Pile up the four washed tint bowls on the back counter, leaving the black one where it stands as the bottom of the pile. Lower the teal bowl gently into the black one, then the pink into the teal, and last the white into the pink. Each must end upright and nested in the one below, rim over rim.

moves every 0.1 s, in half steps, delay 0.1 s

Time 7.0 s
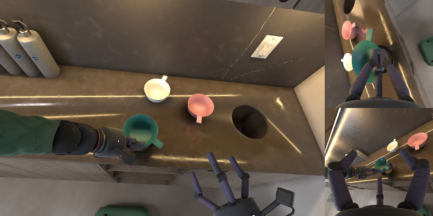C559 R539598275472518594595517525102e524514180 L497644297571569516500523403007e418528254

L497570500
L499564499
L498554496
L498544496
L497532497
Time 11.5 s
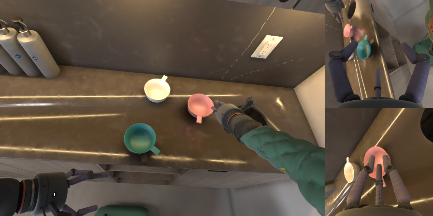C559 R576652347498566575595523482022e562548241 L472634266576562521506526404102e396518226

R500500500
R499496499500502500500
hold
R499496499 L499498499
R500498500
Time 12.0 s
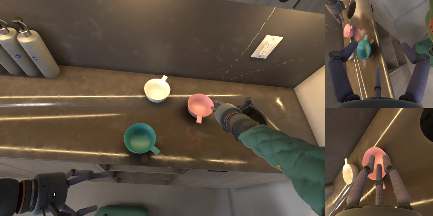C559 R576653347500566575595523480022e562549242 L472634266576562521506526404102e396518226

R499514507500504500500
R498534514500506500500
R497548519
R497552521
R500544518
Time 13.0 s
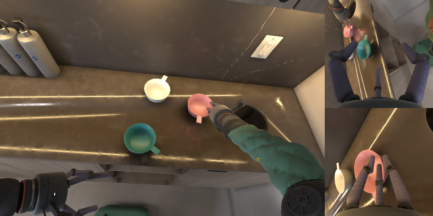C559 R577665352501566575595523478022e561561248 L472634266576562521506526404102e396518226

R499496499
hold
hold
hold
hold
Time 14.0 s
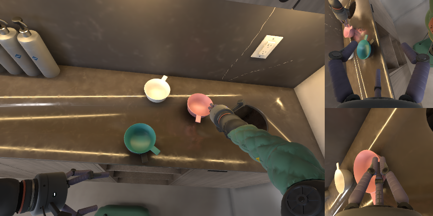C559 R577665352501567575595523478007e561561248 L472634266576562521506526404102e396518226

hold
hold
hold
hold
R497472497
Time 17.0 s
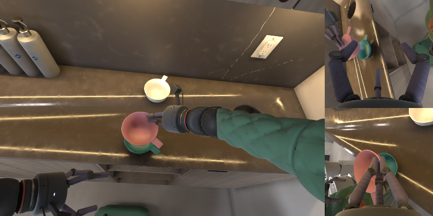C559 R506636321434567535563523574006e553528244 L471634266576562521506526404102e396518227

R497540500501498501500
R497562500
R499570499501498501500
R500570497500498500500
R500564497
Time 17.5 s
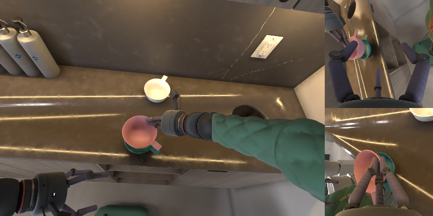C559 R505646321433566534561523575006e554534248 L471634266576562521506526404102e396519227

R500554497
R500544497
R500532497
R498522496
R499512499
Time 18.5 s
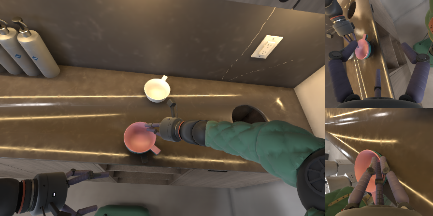C559 R505658321433566534561523576016e556544255 L471634266576562521506526404102e396518226

hold
hold
hold
R507476493
R518452489501502499500
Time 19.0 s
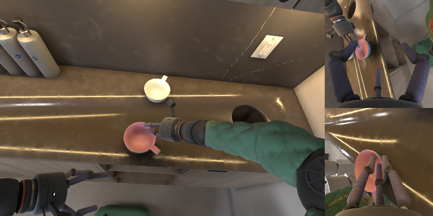C559 R505658321433566534561524576019e556544255 L471634266576562521506526404102e396518227

R532424491501510499500
R543412500500518500504
R550418534500528500500
R554436569500536500500
R553462603500542500500
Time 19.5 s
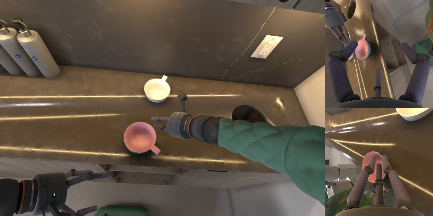C559 R513644323437566541569523569019e556534246 L471634265576562521506526404102e396518227

R549484619500544500500
R546496626501546501500
R546500626501546501500
R544506625503546500500
R540514624501546499500
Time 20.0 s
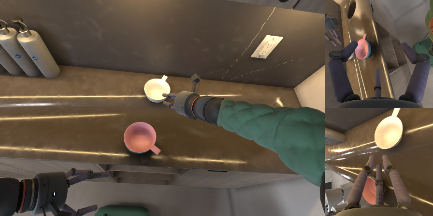C559 R522642347452566558586524545023e555537251 L471634266576562521506526404102e396519227

R531528610501542499500
R521540596501540499500
R511548572501534499500
R504546549501528499500
R500532527
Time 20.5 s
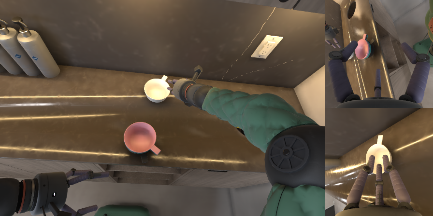C559 R527649368469566569595523520023e550547262 L471634266576562521506526404102e396518226

hold
R499504501
hold
hold
hold
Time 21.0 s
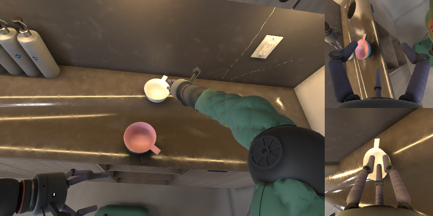C559 R527652371473566570596523515023e548552263 L471634266576562521506526404102e396518226

hold
hold
R498498496
hold
hold
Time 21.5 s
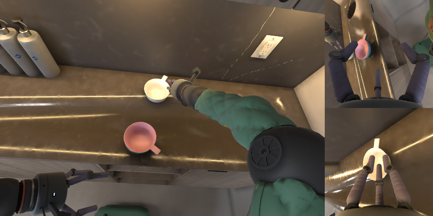C559 R527653370473566570596523515023e548552263 L471634266576562521506526404102e396518226

hold
R496518504
R494536513
R491554519
R491554522
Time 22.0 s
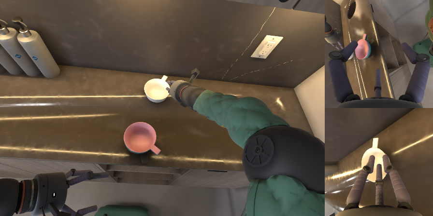C559 R527656372473566570596523515023e547555265 L471634266576562521506526404102e396518226

R491546519
R494536513
R496520507
hold
hold
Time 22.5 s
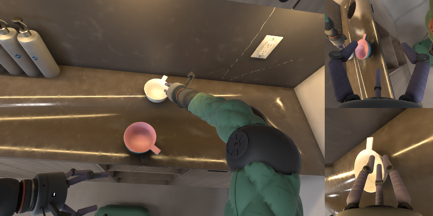C559 R525665375473566570596523515023e546564269 L471634266576562521506526404102e396518226

R499498499500500500477
hold
hold
hold
R498496496
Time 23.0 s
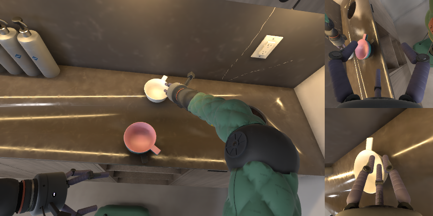C559 R525665376473566570596523515022e546564269 L471634266576562521506526404102e396518226

hold
hold
hold
hold
hold
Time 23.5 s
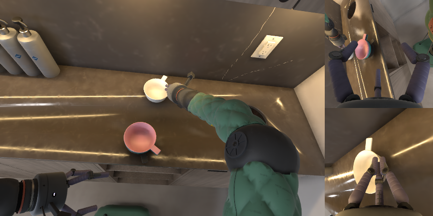C559 R525665375473566570596523515007e546564269 L471634266576562521506526404102e396518226

R500476497
R500452497
R498420496
R497398492
R493382478500498500500
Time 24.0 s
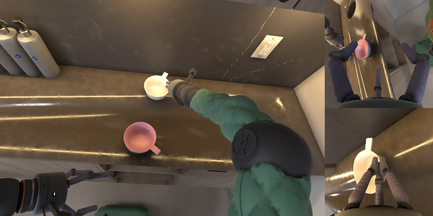C559 R526658376473566570596523515007e546560268 L471634266576562521506526404102e396518226

R489374461500496500500
R482384433500494500500
R473402407500494500500
R466432384499494501500
R464460372499494501500
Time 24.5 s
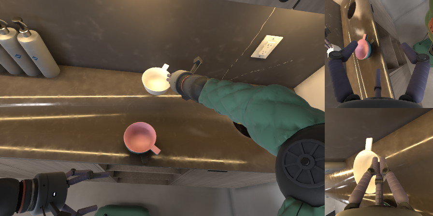C559 R523635365472566570596522517007e547540258 L471634266576562521505526404102e396518226

R461484363499492501500
R461498361500492500500
R460504358500492500500
R460508358
R462508365499494501500
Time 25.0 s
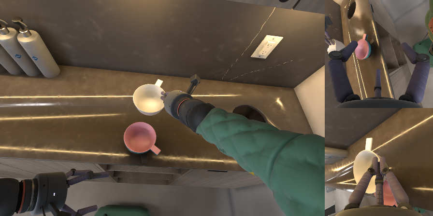C559 R517632339469566569595523521006e545531237 L471634266576562521506526404102e396519227

R464508375499494501500
R470506396
R477506415
R484504443500496500500
hold
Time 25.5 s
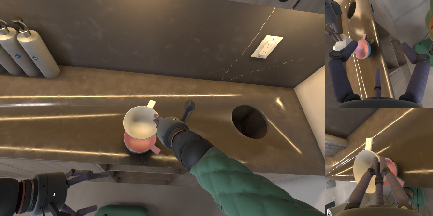C559 R511634317467566568594523524006e542529218 L471634266576562521506526404102e396519227

hold
hold
hold
hold
R499518499
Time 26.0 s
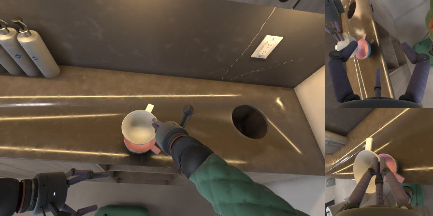C559 R510634314466566567594523525006e542529216 L471634266576562521506526404102e396519227

R500540500499498499500
R499562501497496500500
R499570501497494500500
R499568499
R500562497
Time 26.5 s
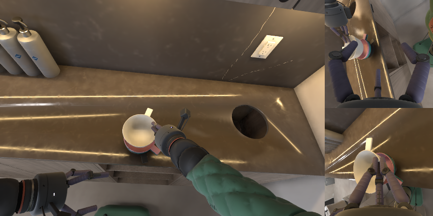C559 R510644315464567566593523527006e542534221 L471634266576562521506526404102e396519227

R498552496
R498542496
R500532497
R500522497
R500514497
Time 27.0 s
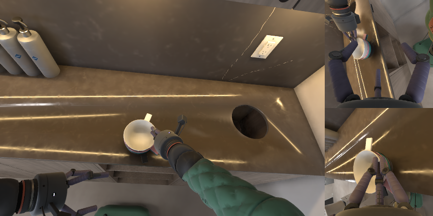C559 R510654315464567565593523528006e542542225 L471634266576562521506526404102e396519227

R500506497501500499512
R500502497
hold
hold
hold
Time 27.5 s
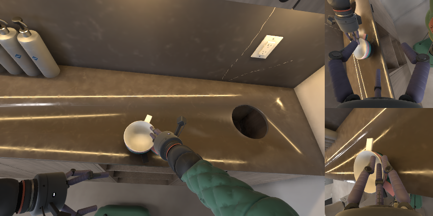C559 R510656315464566566593523528019e542544225 L471634266576562521506526404102e396519227

hold
hold
hold
hold
hold
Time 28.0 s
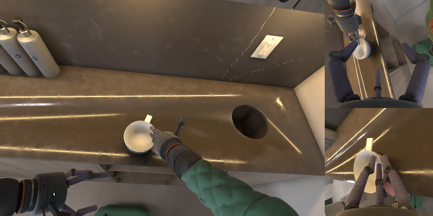C559 R510656315464567566593523528019e542544225 L471634266576562521506526404102e396519227

R501498499
hold
hold
hold
R505474488
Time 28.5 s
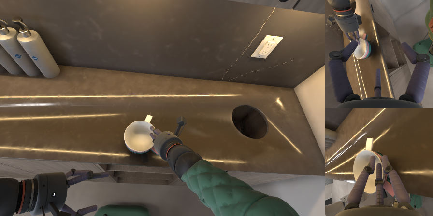C559 R510656315464567566593523528019e542544226 L471634266576562521506526404102e396519227

R510450480501500501512
R516420466
R521406455501498501540
R528396442503498503540
R534394431503498503540
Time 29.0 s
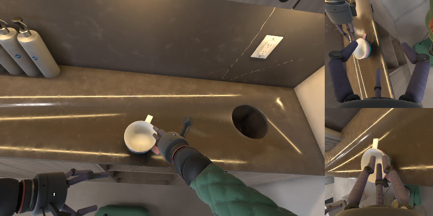C559 R513644310464566566593523528019e543536219 L471634266576562521506526404102e396519227

R538400424503500503540
R538408421503500503540
R535422427503500503540
R529436437503498503540
R519458458501498501526
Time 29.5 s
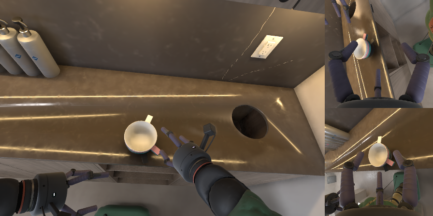C559 R521626296463563568593524528083e544520201 L471634266576562521506526404102e396519227

hold
hold
hold
hold
hold
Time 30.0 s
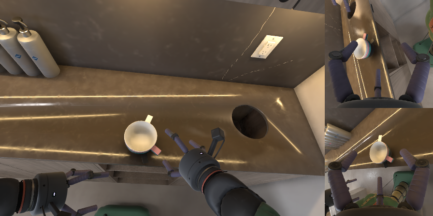C559 R523622292462563568593524529102e544516196 L471634266576562521506526404102e396519227

hold
hold
hold
hold
hold
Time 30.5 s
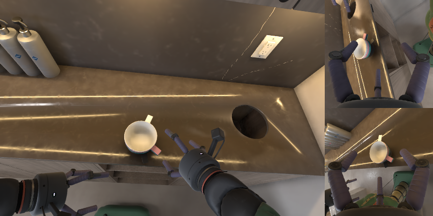C559 R523622292462563568593524529102e544516196 L471634266576562521506526404102e396519227

hold
hold
hold
hold
hold
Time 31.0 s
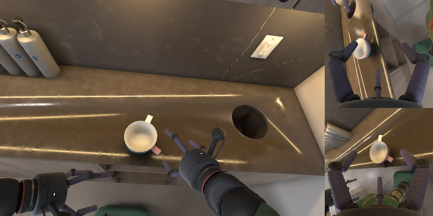C559 R523622292462563568593524529102e544516196 L471634266576562521506526404102e396519227

hold
hold
hold
hold
hold
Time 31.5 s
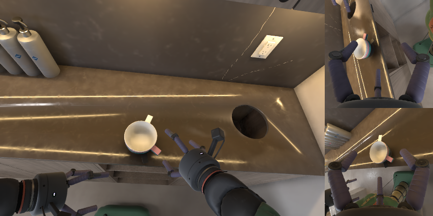C559 R523622292462563568593524529102e544516196 L471634266576562521506526404102e396519227

done
